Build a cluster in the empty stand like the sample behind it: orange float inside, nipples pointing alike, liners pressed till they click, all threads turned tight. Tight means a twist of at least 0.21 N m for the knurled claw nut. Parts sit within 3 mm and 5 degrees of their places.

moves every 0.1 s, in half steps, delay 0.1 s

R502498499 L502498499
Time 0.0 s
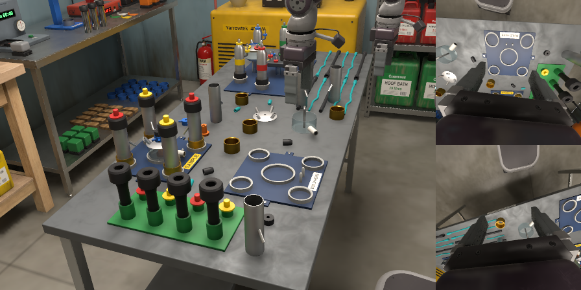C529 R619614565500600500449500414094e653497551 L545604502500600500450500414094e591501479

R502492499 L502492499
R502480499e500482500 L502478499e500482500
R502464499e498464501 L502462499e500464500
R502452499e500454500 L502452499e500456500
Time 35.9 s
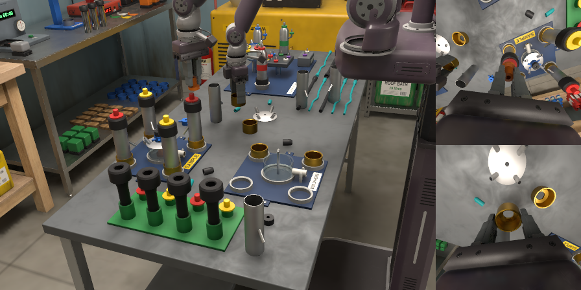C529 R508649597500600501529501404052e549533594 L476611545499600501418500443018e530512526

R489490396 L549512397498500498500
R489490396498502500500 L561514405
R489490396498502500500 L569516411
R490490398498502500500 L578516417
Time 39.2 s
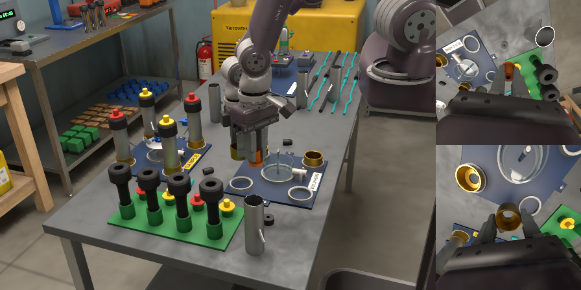C529 R507649505500600500524500403052e553541519 L515622453500600501418500443018e548503453

B488526500
B493514500
hold
hold
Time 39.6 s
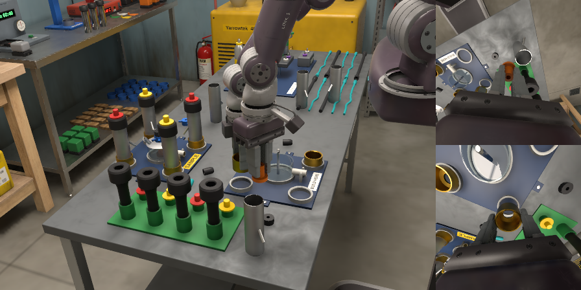C529 R507649495500600500524500403052e554540511 L515622442500600501417500443018e549503445

hold
hold
hold
hold
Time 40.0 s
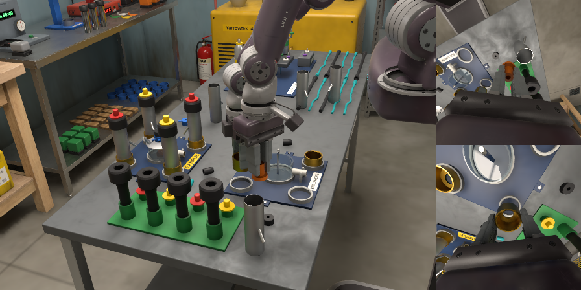C529 R507649496500600500524500403052e554541510 L515622444500600500417500444018e548503445

hold
hold
hold
hold
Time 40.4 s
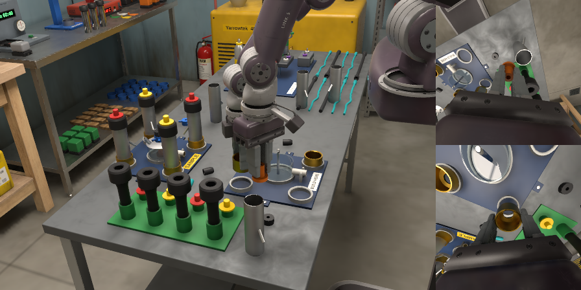C529 R507649496500600500524500403052e554541510 L515622443500600500417500444018e548503445

R502506500
R500522500
R498536500
R496542501
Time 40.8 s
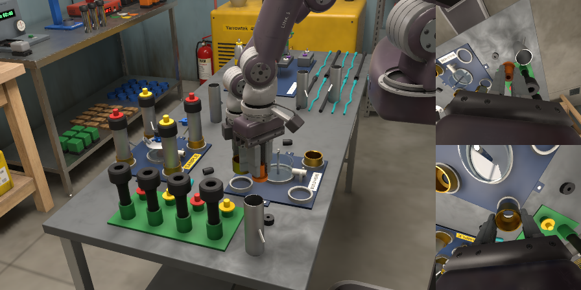C529 R507652496500600500524500403052e553546510 L515622443500600500417500444018e548503445

R496540501
R500532502
R502526502
R502522502
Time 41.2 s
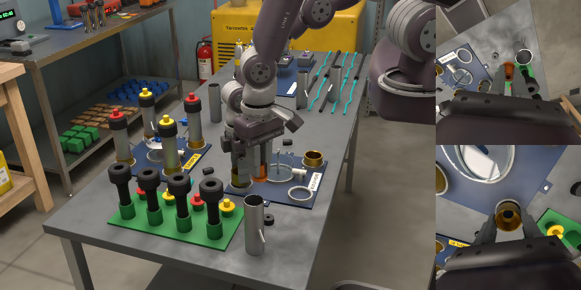C529 R506661496500600500524500403052e553554510 L515622443500600500417500444018e548503445

R504514501
hold
hold
R502500502500500500512
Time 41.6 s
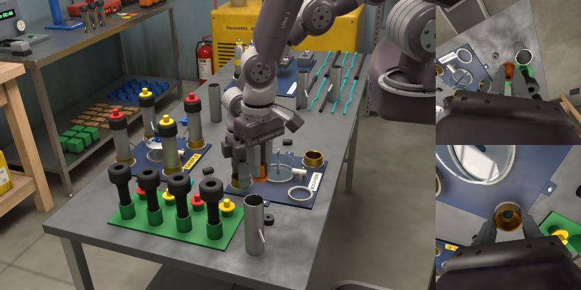C529 R506664496500600500524500403052e553556510 L515622443500600500417500444018e548503445

hold
hold
hold
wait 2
R502474502 L517500521
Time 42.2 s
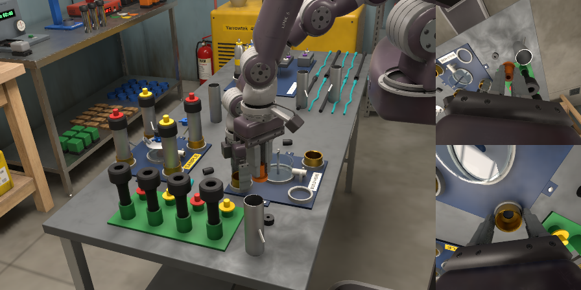C529 R506664496500600500524500403064e553556510 L515622443500600500417500444018e548503445

R502452508500500500503 L534500541
R495450540500502500500 L550502565
R487464577500504500506 L558502583
R481478599500506500500 L557504596
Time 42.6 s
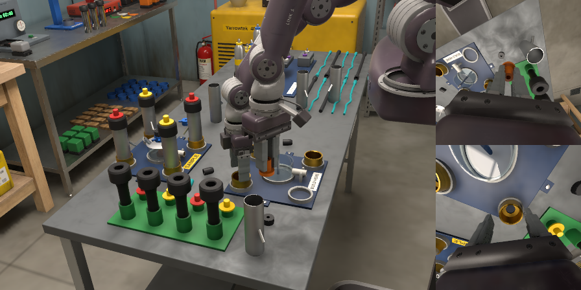C529 R505656501500600500523500403070e552547515 L523623453500600499418499443018e552502452

R482490609500506500503 L550504601
R486494610502506500500 L541506606
R492494610502506500503 L533506607
R498494609500506500500 L523506608
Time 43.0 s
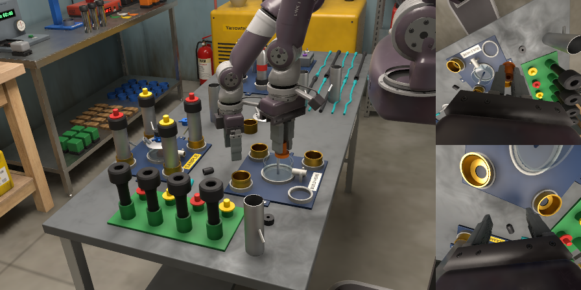C529 R501654524500600500519500402076e550545530 L532624474500600499417499444018e556503466

R505494610500508500503 L513504610
R511492610502508500500 L505504610
R515492609502506500503 L497506603
R522494608502506500500 L495514577
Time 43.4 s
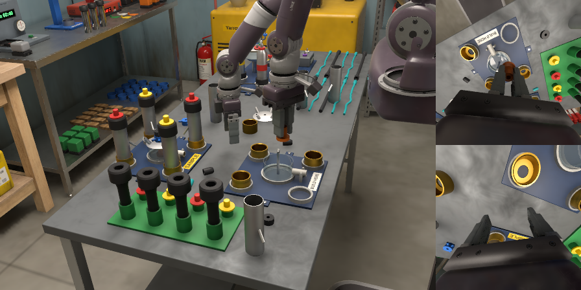C529 R502653548500600500514500401082e550544544 L533626497500600499417499444018e557507479

R530494606502506500503 L497522548
R536494603502506500500 L499516521
R541492599502508502503
R549492598500508500500
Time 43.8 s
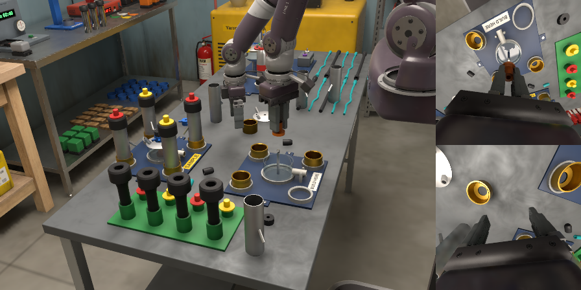C529 R509652571500600500509500400088e554541558 L532629506500600500417500444018e556510483

R555492596500506500503
R558494593502506500500 L502498500
R562494591502506500500
R567494585502506500500
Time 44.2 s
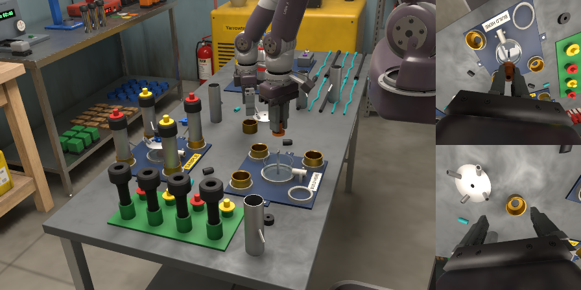C529 R520651591500600500504500400091e561539571 L533629506500600500417500444018e556510483

R565496579502506500503
R548506559
R530516534502502498500
R513512513
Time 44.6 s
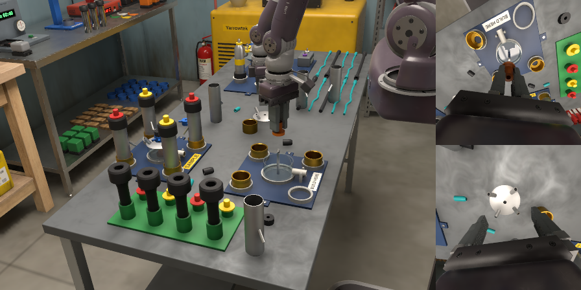C529 R532652606500600500501500400094e567539580 L533629506500600500417500444018e556510483

R503502503
hold
hold
hold
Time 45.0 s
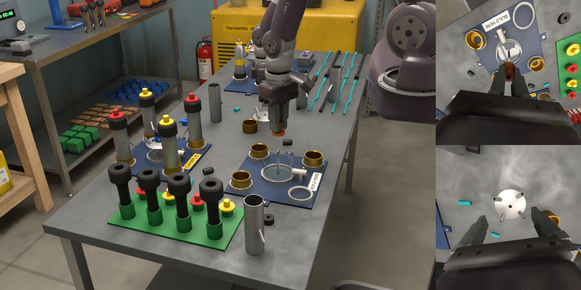C529 R533653608501600500500500400094e567540580 L533629506500600500417500444018e556510483

hold
R499498496 L501498496
L499498494
hold
hold
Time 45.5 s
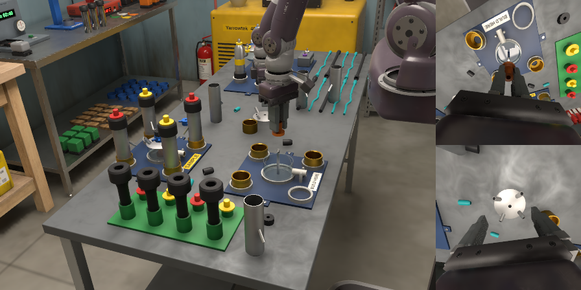C529 R533653607501600500500500400094e567540580 L532629506500600500417500444018e556510483

hold
R502498498 L503512497
L503534497
L502548498
L502546498
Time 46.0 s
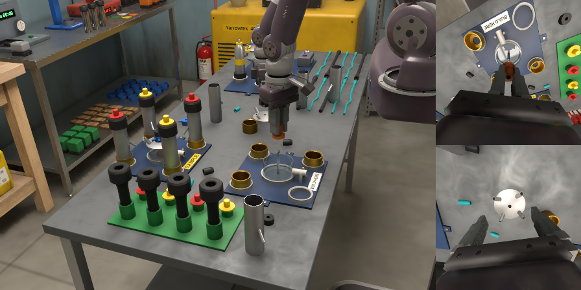C529 R533653607501600500500500400094e567540580 L533634506500600500417500444018e554515485

L502538498
L501530496
L502518498
hold
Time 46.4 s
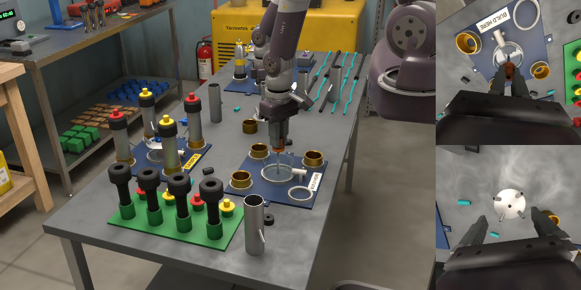C529 R533653607501600500500500400094e567540580 L532642506500600500417500444018e552521487

hold
hold
R501522496500502502500 L502516498
R503546493 L502534498
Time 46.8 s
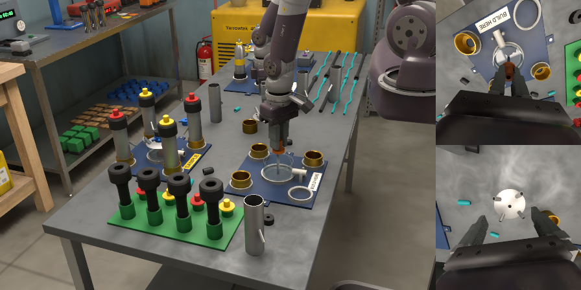C529 R533655607500600500500500400094e567541580 L533644506500600500417500444018e551522487

R503560495 L502546498
R501560496 L500552498
R501548496 L502552498
R501532496500500500490 L502546498
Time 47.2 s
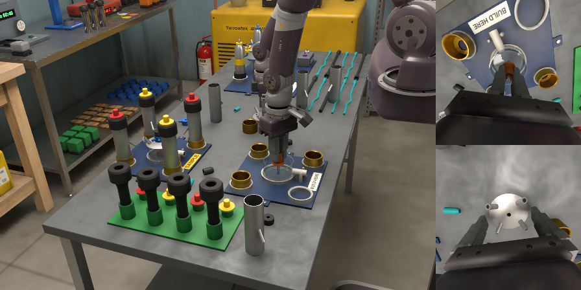C529 R533667606500600500500500400094e566553581 L532655506500600500417500444018e549532490

R502514498 L502536498
L501524496500500500514
L502512498
L502504498
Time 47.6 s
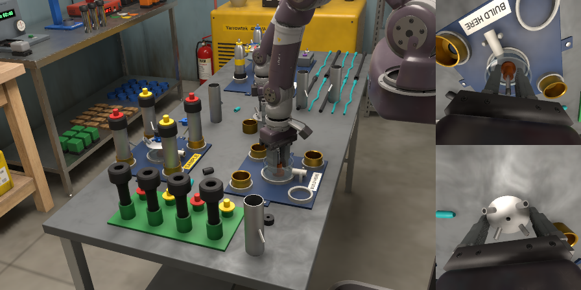C529 R533669606500600500500500400088e566555581 L533661505500600499417500444032e547537491

R502500498500500500495
hold
hold
R503476497 L502474500
R503452493 L502446498
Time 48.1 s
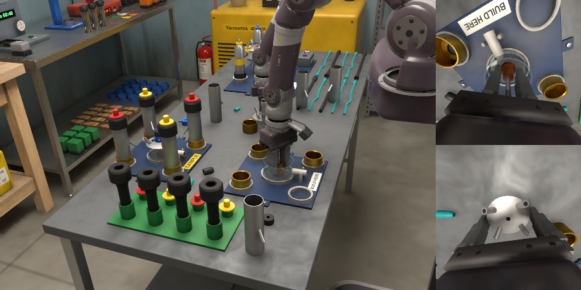C529 R533668606500600500500500400088e566553581 L532659506500600500417500444032e548536491

R502428475500504500500 L500418490
R504420448500506500500 L496404474500500500507
R501436422500508500500 L487418443500502500500
R500460402500510500500 L478444415500506500510
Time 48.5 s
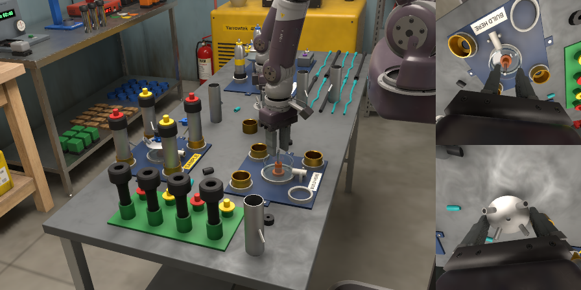C529 R533654597500600500496500400088e565537575 L531642500500600500417500444039e550519483

R500474393500512498500 L471462400500508500500
R500476391500512498500 L467470393500506500504
R502476391498512500500 L471472390498506500500
R502474391498512500500 L473472389498508500505
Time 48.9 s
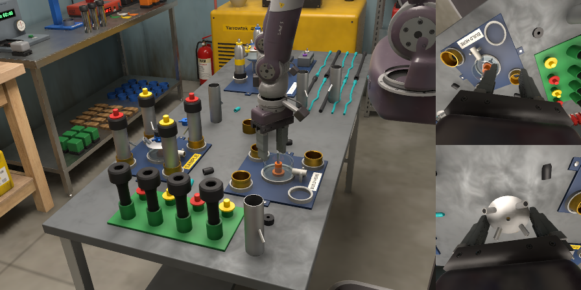C529 R533649574500600501487501401088e562528561 L524635478500600501414500448048e546512468

R502476393498512500500 L473472391498508500500
R502476393498510500500 L473474391498506498505
R502476393498510500500 L471474392496506499500
R502476393498512500500 L471472390496508501505e501486434
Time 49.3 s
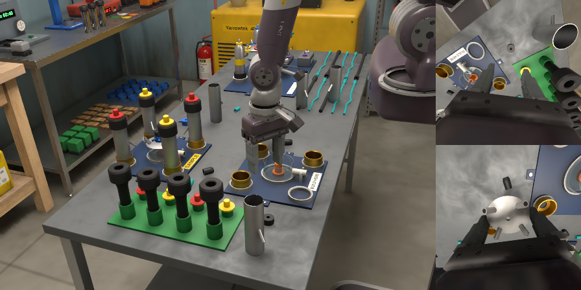C529 R533644552500600501479501402088e561522546 L518629456500600501412501453058e544507452

R502478393498512500500 L471472392498508500500e504490436
R502476393498512498500 L474476397498506500500e501496442
R502476393498512498500 L480492422496504501500
R503476395498512500500 L489508451496504501500
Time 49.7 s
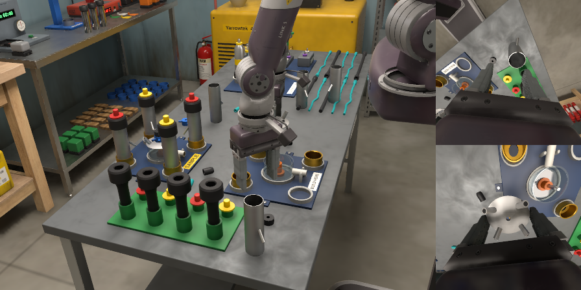C529 R533639529500600501470501405088e562517530 L512625435500600501410501457063e544506440

R503476397498512500500 L495508477498502500500
R502478403498510500500 L501502494
R502494426498508500500
R502510454
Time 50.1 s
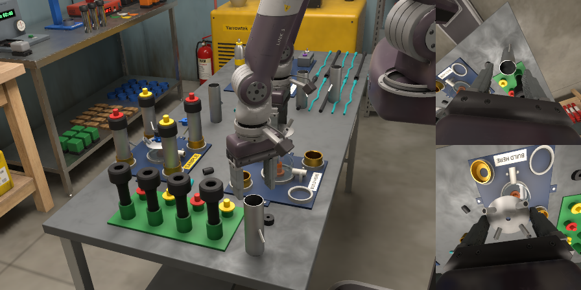C529 R533636509500600501462501407088e564516517 L512627432500600500409500458063e543508438

R501510479
hold
hold
hold
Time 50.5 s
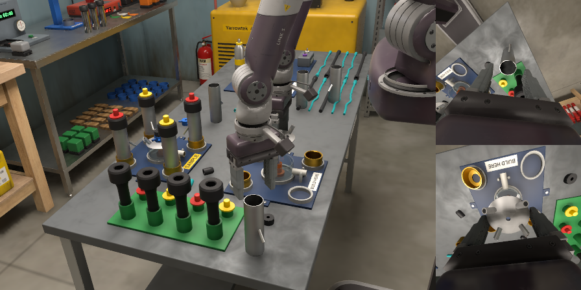C529 R533637507500600500462500407088e564517516 L511627432500600500409500458063e543508438

hold
hold
R505498503 L503498503
hold
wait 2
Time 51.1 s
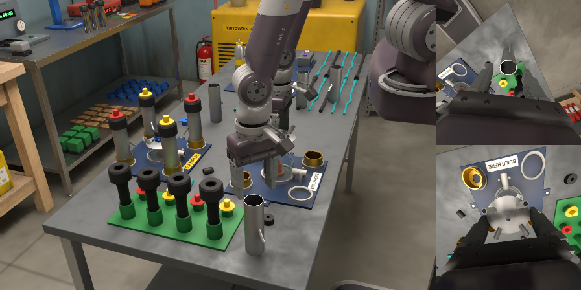C529 R533637507500600500462500407088e564517516 L512627433500600500409500458063e543508439

R502502502
R500516500
R500530500500496500500
R500532500
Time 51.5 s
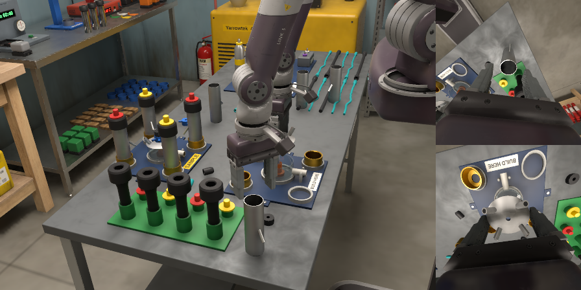C529 R533641507500600500463500407088e563521515 L512627433500600500409500458063e543508439

R500526500
R502522502
R504518501
hold
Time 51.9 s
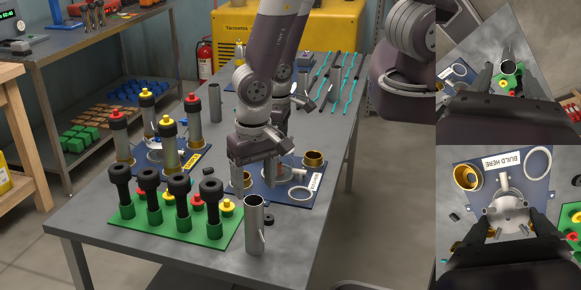C529 R533647507500600500464500407088e561525515 L512627433500600500409500458063e543508439

R502502500
hold
R502498502
R502500502 L502500502
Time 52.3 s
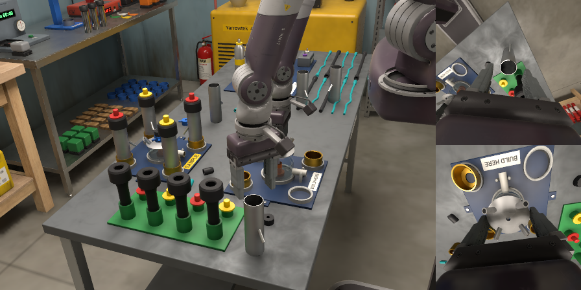C529 R532647507500600500464500407088e561526515 L512627433500600500409500458063e543508439

R502516502 L501514504
R502532502 L499532506
R502536502 L499536506
R500530500500500500510 L501532504
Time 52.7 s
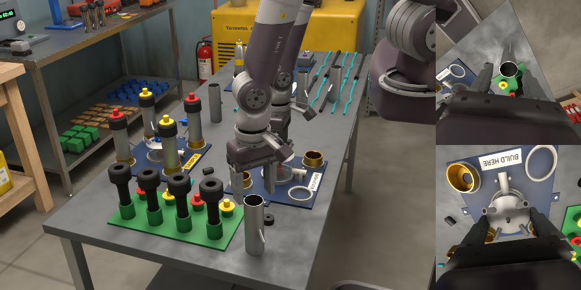C529 R533653507500600500464500407088e559531514 L511633433500600500409500458063e540512439

R502516500 L502528502
R504504501 L504528501
L504526501
L502522502500500500474
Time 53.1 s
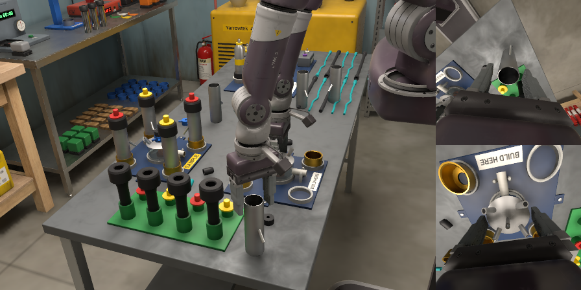C529 R533656507500600500464500407094e559533514 L511639434500600500409500458063e537517438

L502512502
L502504502
hold
R502500502
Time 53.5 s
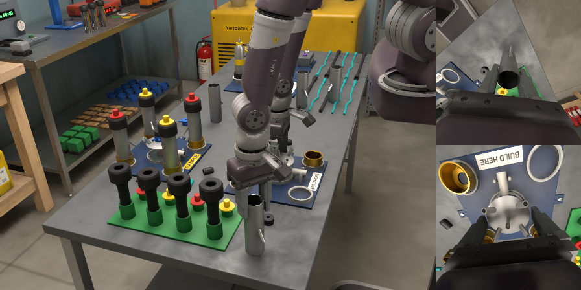C529 R533656507500600500464500407094e559533514 L511641434500600500409500458043e536519438

L502500502500500500493
L502500502500500500504
hold
hold
R502472500 L504478501
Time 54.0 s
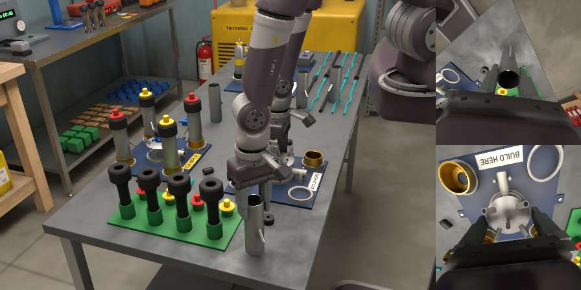C529 R533656507500600500464500407094e559533514 L511641433500600500409500458043e536519438

R502444502 L505450503
R507418505 L501418506498498502500
R514404515 L502398510500496500500
R527420545500504500500 L502390516500488500500
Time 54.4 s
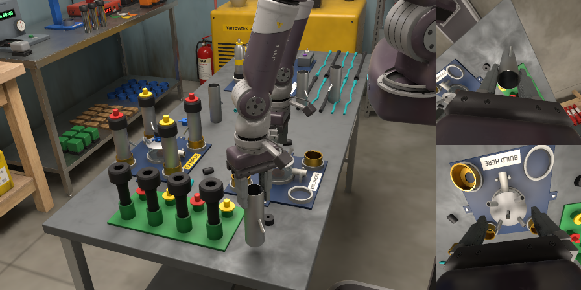C529 R533643507500600500464500407094e563519516 L511629434500600500410500457043e543507440

R542448575500510500495 L501392524500482500500
R550470591500514500500 L498392529500480500500
R553484599502514498500 L499398531500480500500
R556490600502512498500 L498422537500474500500
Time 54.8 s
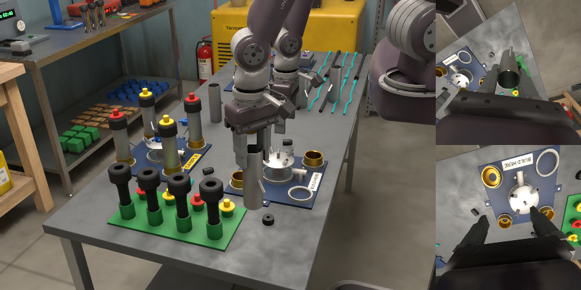C529 R541632523499600499457499410089e569509528 L511606439500600500416500446043e555493444

R556492600502512500495 L500452543500468500500
R556492600502514500500 L498476546500466500500
R556490600502514500500 L497492548502464500500
R556490600502514500500 L497504550502462500500
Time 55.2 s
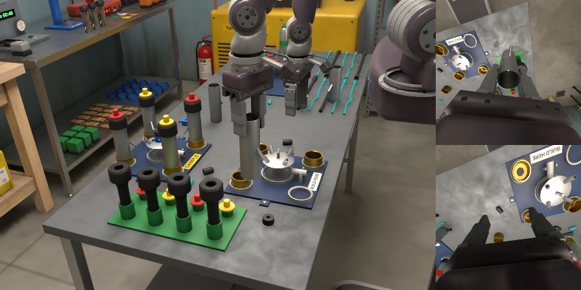C529 R553630544500600500448499414084e573505543 L510598448500600499431500428043e558490448

R556490602502514500495 L497510552500462502500
R556490600502514500500 L499514551500464502500
R556490600502512500500 L499518551502464500500
R556490600502512498500 L499520549502464500500
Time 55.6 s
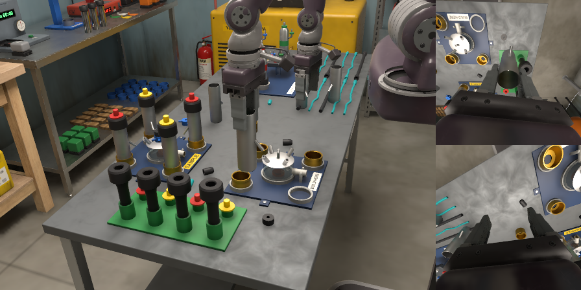C529 R564628565499600500440499420079e581503559 L509601459500600500454500411043e555493453

R556490600502514498495 L497522550500464502500
R556490600502514500500 L499522549500464502500
R558490600502514500500 L499520549500464500500
R556490602502514500500 L499520548502462500500
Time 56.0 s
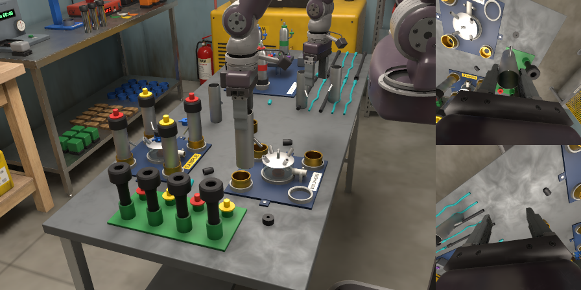C529 R575626586499600499433499426074e592502572 L508607470500600499479499402043e551496459

R556490600502512498495 L497520548502462502500
R555490598502512498500 L497520548500464502500
R555490598502514498500 L497520548500464500500
R555492598502514500500 L499522548502464500500
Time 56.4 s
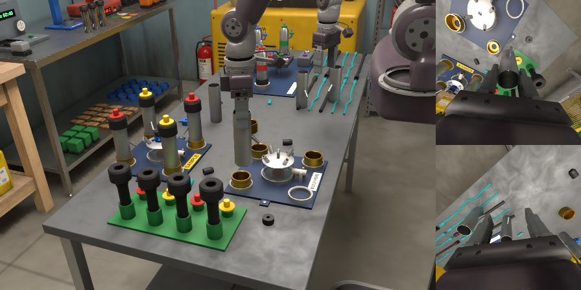C529 R587625607499600499426499433069e602503583 L507612481500600499507499400043e548501465

R556494600502514500496 L499522548502464500500
R556496600502514498500 L499522548502464500500
R552500593502512498500 L498522544500466502500
R537514565502508500500 L496524530500476502500
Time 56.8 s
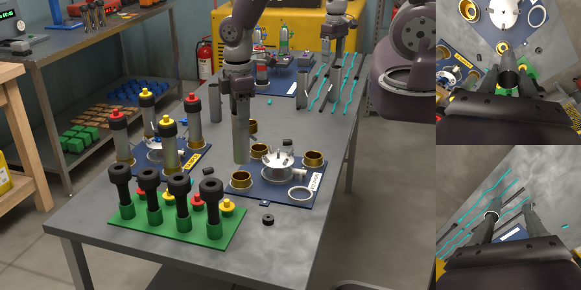C529 R598624628499600499419499441065e610508593 L507617492500600500534500406043e545506472

R523522538502506500500 L500524516502486500500
R511516514 L501514504502494500500
hold
L501498496
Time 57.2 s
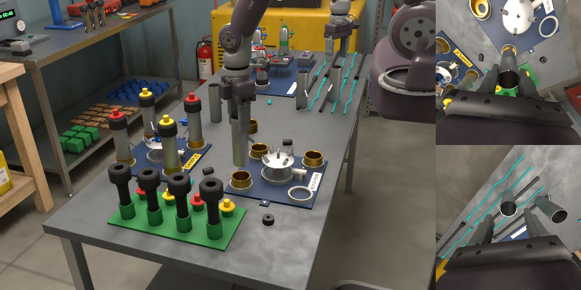C529 R602628635500600499417499444065e612512596 L506621495500600500542500409043e543509474

R502498498502500500500
hold
hold
R502498498
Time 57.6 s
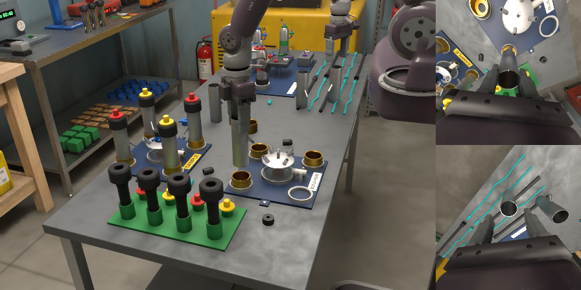C529 R602628635500600500417500444065e611512596 L506622495500600500542500409043e543509474

hold
L501496494
R501496496
L499498496
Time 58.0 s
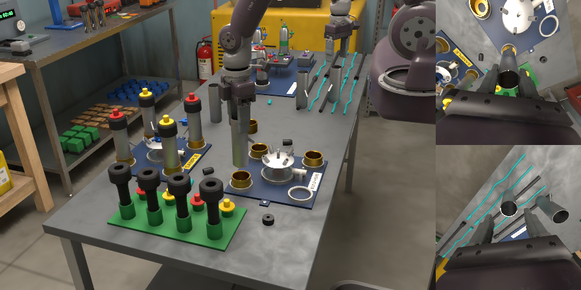C529 R602628635500600500417500444065e611512596 L506621495500600500542500409043e543509474

R501498496 L499498496
hold
hold
L502504498500502500500
L501520496500508500500
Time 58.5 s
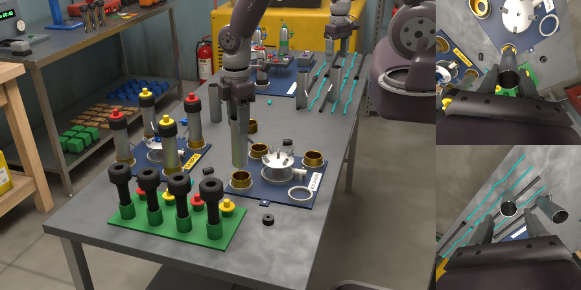C529 R602628635500600500417500444065e611512596 L506622495500600500542500409043e543510474

L501532494500510500500
L501536494500506500500
L501530496500504502500
L502524498
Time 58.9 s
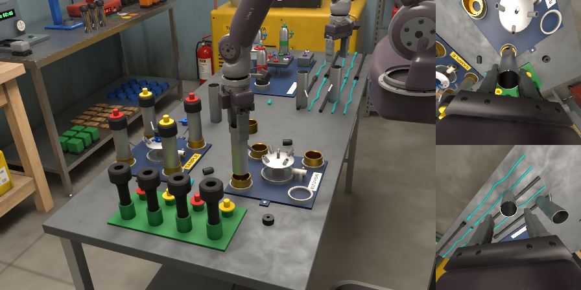C529 R602628635500600500417500444065e611512596 L506629494500600500537500407043e540515475

L502514498
L502506498
hold
hold
